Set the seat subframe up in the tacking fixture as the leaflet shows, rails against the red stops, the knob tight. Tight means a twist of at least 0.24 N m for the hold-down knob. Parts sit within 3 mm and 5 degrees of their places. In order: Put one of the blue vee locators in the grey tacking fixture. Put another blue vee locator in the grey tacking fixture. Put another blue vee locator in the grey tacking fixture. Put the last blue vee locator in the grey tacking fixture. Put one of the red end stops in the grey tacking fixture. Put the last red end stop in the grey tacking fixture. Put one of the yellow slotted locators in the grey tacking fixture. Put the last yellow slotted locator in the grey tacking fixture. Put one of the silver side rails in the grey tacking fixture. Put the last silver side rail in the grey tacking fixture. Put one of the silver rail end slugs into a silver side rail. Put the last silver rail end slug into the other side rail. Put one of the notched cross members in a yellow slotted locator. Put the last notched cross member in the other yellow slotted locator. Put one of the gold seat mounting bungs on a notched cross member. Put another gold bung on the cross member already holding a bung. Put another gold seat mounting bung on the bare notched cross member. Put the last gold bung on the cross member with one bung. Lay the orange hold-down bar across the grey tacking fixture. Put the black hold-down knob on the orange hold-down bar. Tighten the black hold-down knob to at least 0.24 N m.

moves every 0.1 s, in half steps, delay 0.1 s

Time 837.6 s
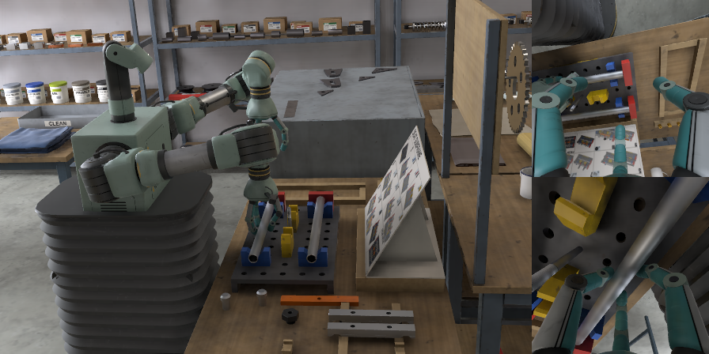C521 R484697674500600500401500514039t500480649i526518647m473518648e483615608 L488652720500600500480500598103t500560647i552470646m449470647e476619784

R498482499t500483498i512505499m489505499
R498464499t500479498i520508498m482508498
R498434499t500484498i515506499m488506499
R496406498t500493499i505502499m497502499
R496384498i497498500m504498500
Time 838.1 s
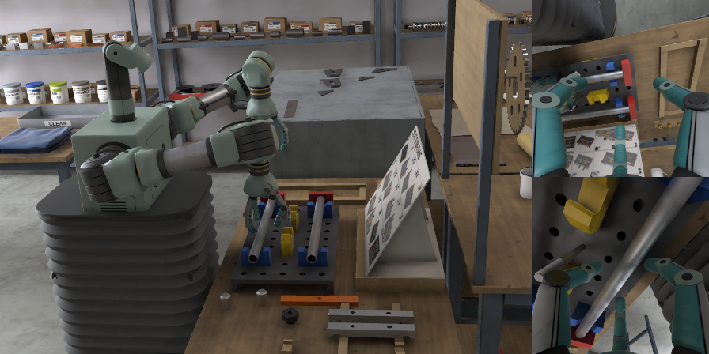C521 R484692674500600500401500514077t500459647i543524646m457524647e483612607 L488652720500600500480500598103t500560647i552470646m449470647e476619784

R496376498i494497500m506497500
R496386498i494497500m505497500
R496404498
R496442498
hold
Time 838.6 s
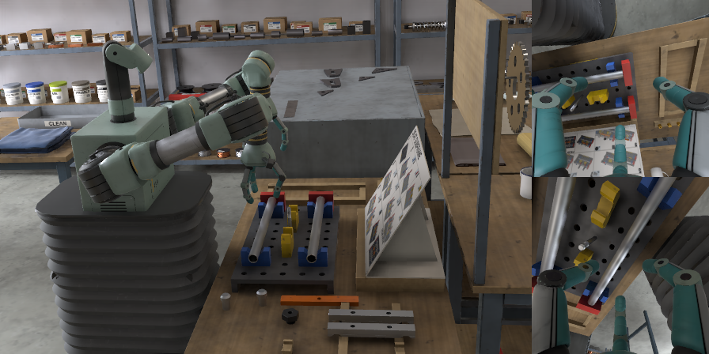C521 R484670674500600500401500514070t500457646i538522646m463522646e478597605 L488652720500600500480500598103t500560647i552470646m449470647e476619784

R498494499
hold
hold
hold
hold
B500498496
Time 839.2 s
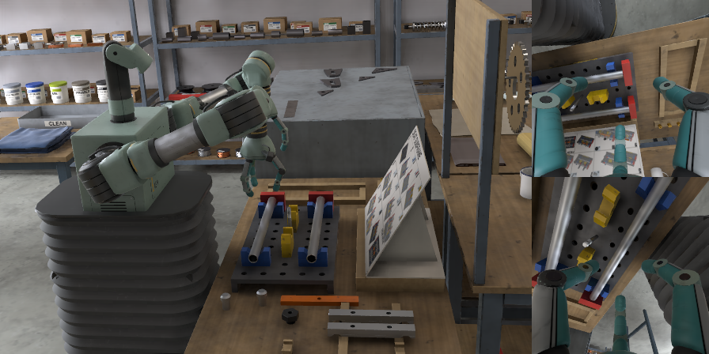C521 R484667674500600500401500514069t500457646i537521646m463521646e477595605 L488652720500600500480500598103t500560647i552470646m449470647e476619784

B501492484
B502483466
R498498490500500500500 B503474449
B503467437
B503464431
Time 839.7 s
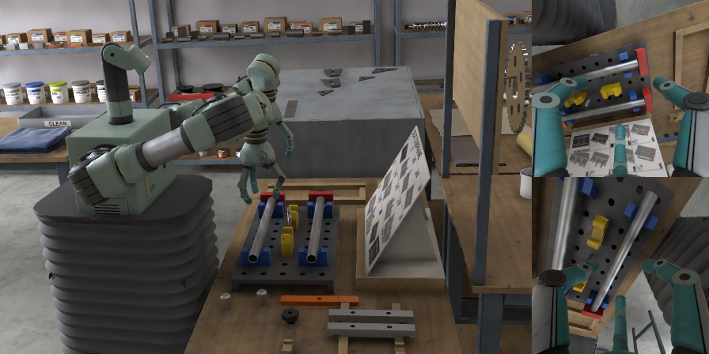C521 R484667657500600500403500525069t500458646i537521646m463521646e471596592 L492652703500600499490501600103t500560647i552470646m449470647e486619770

B503463430
B503466434
B502472444
B502480459
B501489478
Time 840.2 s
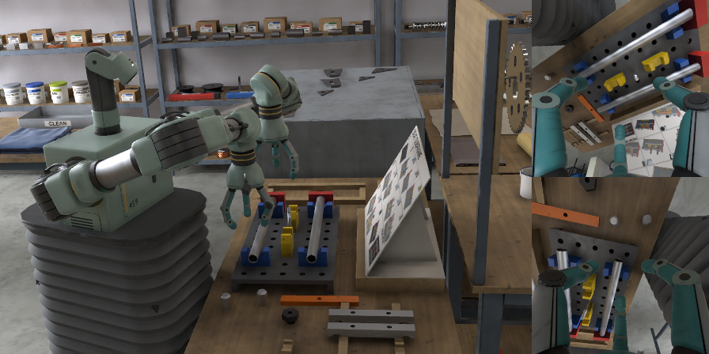C521 R476667620500600500411500546069t500457646i537521646m463521646e449595560 L494652662500600500513500599103t500560647i552470646m449470647e503619730

hold
hold
hold
hold
hold
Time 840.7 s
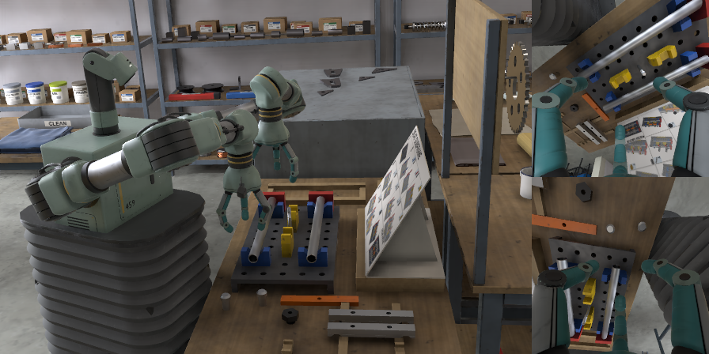C521 R475667617500600500412500548069t500457646i537521646m463521646e445595555 L495652659500600499515501599103t500560647i552470646m449470647e505619723

Rt500501500
R497492496500496500500t500505500i496498500m504498500
R500492496500492500500
R505512489500482500500t500505500i496498500m504498500
R509540477500470500500t500505500i496498500m504497500 L497498501
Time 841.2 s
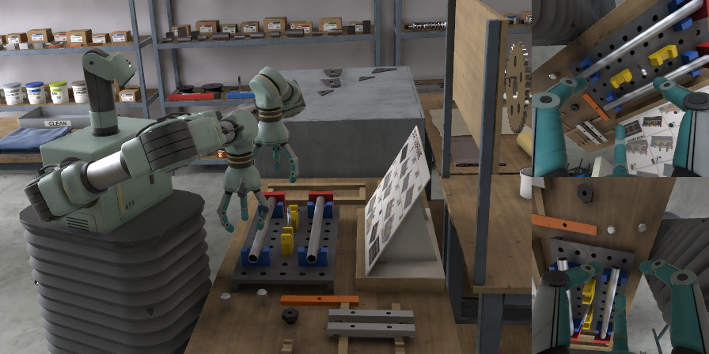C521 R475667616500600500411500545062t500462647i534520646m466520647e445595555 L494652659500600500515500599103t500560647i552470646m449470647e506619722

R513568468501460498500t500504500i496498500m504497500
R515582463501456498500t500503500i496498500m504498500
R516588461501454498500t500506498i493496498m508496498
R516590461500452500500t500501500i499499500m501499500
R515586463501452498500
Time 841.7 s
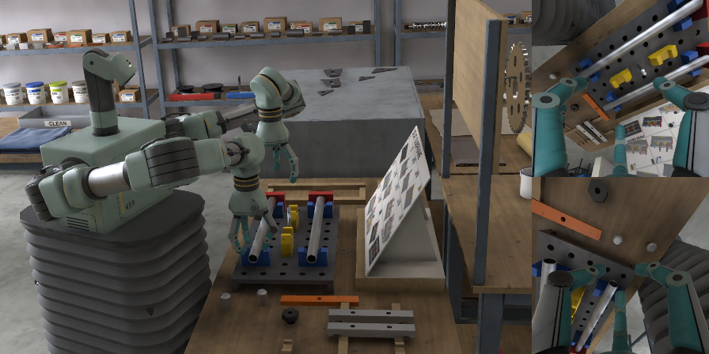C521 R478679611500600500403500523049t500468646i528517646m472516646e446603551 L495652659500600500515500599103t500560647i552470646m449470647e505619723

R514582467501456498500
R510574469501462498500
R508564475500470500500t500499500
R506550483
R502534492500490500500
